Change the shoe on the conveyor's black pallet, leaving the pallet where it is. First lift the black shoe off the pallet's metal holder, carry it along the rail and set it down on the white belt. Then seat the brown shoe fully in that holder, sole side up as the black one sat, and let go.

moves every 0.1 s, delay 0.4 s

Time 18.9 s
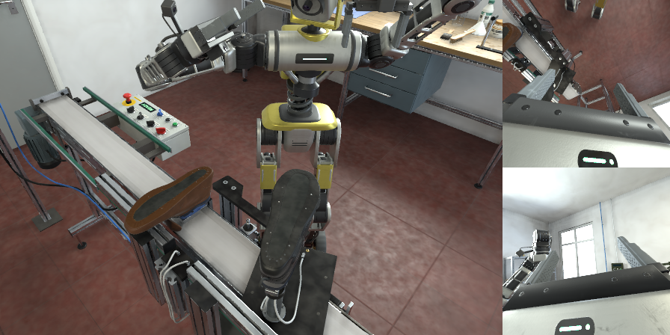C540 R499540410575441470459495409110e427608484 L569572448500600500600500502110e627549477

R501526438527517497500
R504531446528516500500e523488478
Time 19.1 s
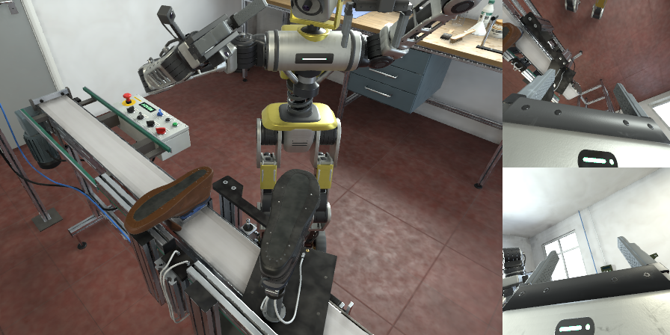C540 R498539393563441450448514416110e432607478 L569572448500600500600500502110e627549477

R508535455528515503500e524485479
R511538465528513505500e525485480
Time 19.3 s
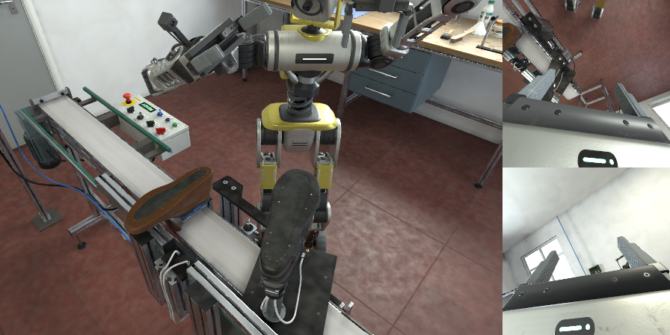C540 R497541378552448432438532428110e436605472 L569572448500600500600500502110e627549477

R512539474527512507500
R513539482527510508500
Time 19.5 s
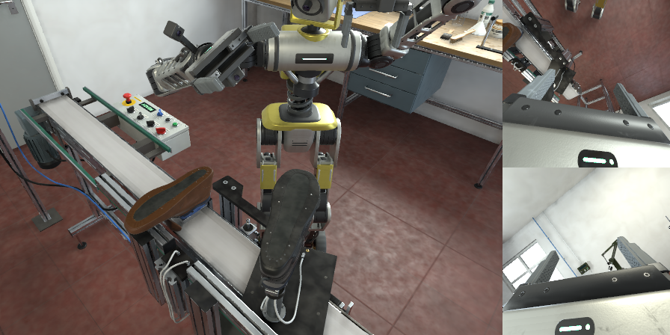C540 R499547366543462418432546443110e441602466 L569572448500600500600500502110e627549477

R514537490526509509500
R515537497526507511500
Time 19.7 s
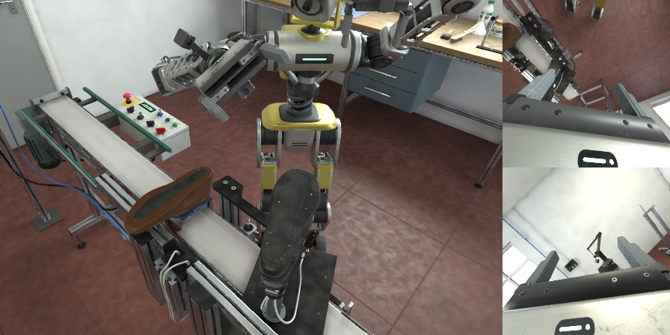C540 R502554357536481408426554460110e446599462 L569572448500600500600500502110e627549477

R517541501526506512500
R518546501526505513500
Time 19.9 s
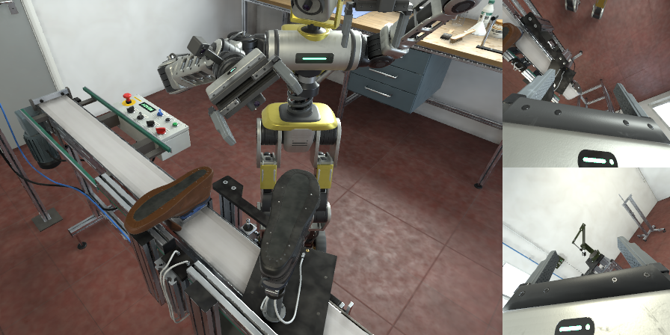C540 R505563352529502404420556477110e451596458 L569572448500600500600500502110e627548477

R517548502525505514500e537485489
R514542504522504514500e536485492
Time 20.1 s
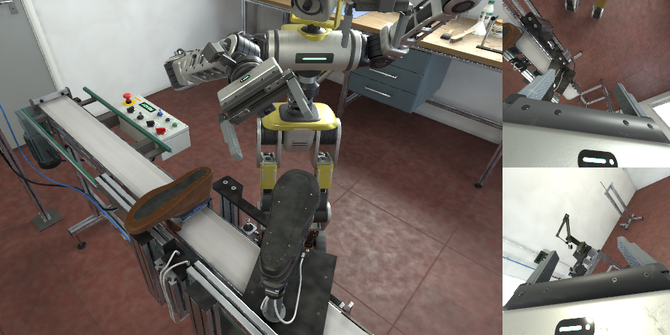C540 R508570350522522405415553492110e457592455 L569572448500600500600500502110e627548477

R511534508519503513500e533487494
R509527511517503511500e531489495
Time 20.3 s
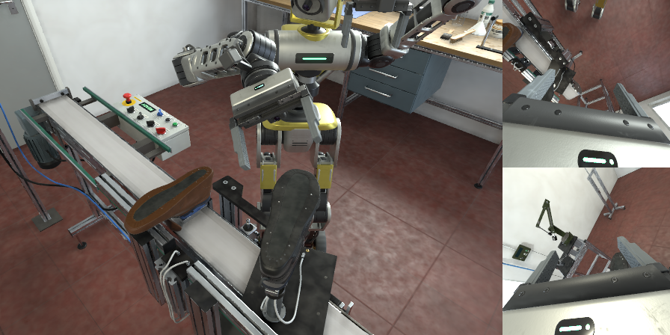C540 R512579351516541410411545505110e463588453 L569572448500600500600500502110e627548477

R507521512516503510500e530491497
R506516512514503509500e528493499
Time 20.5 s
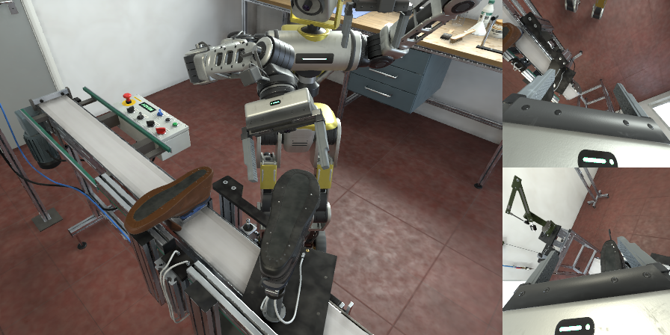C540 R516589351507558419407533515110e470586451 L569572447500600500600500502110e627549477

R505511512511502509500e524493500
R504508512509502507500e520494500
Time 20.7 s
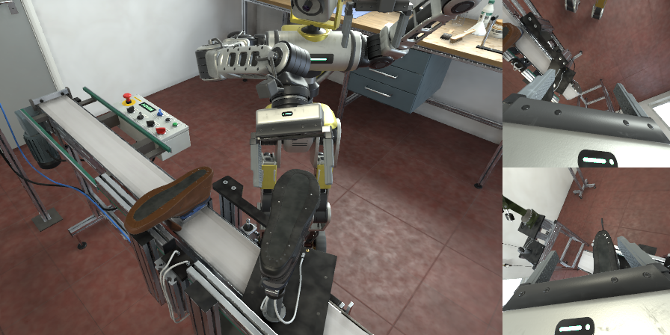C540 R518596353500568427405522521110e477583449 L569572448500600500600500502110e627549477

R504506511508502506500e519495501
R503503510507502505500
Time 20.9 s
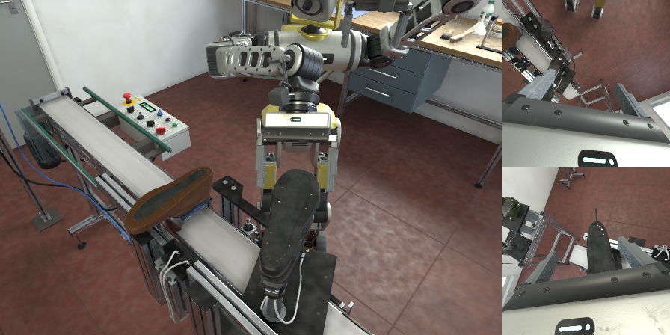C540 R519600356493576435404512525110e484581449 L569572448500600500600500502110e627549477

R503502508506501504500
R501501506504501503500
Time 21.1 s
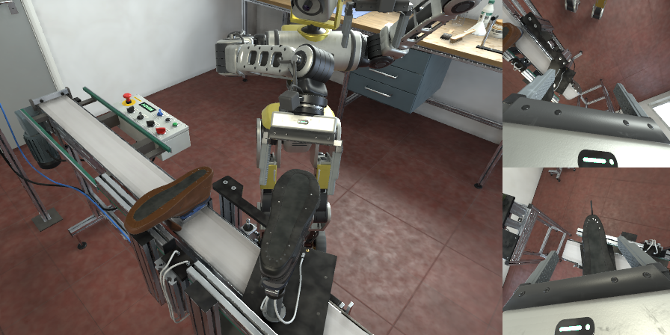C540 R520602358487580441404505527110e489580449 L569572448500600500600500502110e627549477

R501501505503501502500
hold
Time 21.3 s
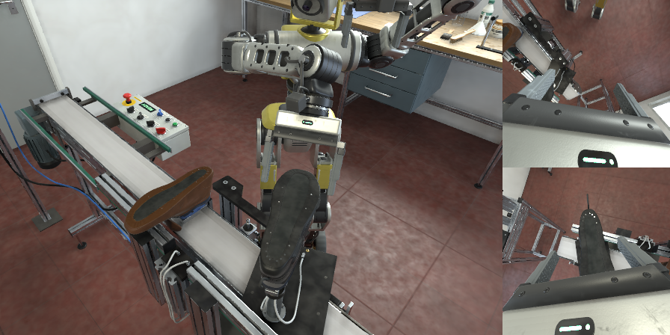C540 R521603361483582446404499528110e493579449 L569572448500600500600500502110e627549477

R501500501
hold
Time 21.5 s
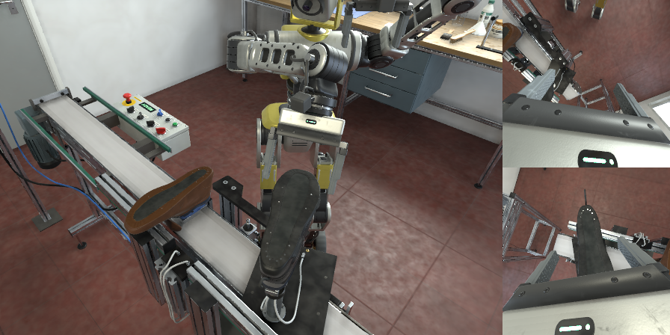C540 R522604362481584449404495529110e496578449 L569572448500600500600500502110e627549477

hold
R499508499
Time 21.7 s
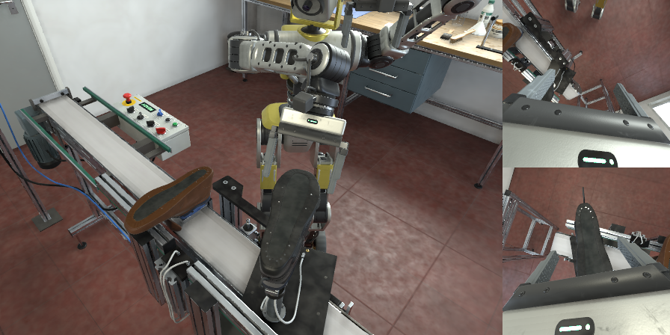C540 R522604363479585451405494529110e497578450 L569572448500600500600500502110e627549477

R497517497
R495528494
R495535493e490513495
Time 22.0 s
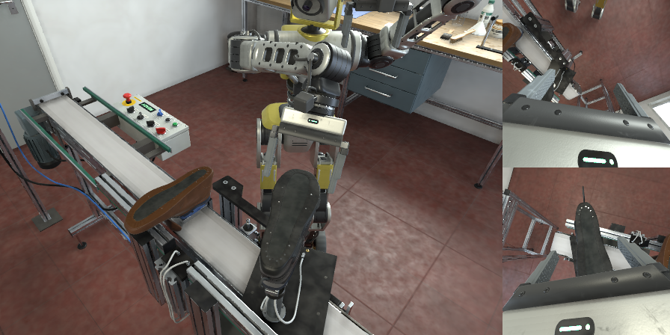C540 R522604363479585451405494529110e498578450 L569572448500600500600500502110e627549477

R495539492
R494539492
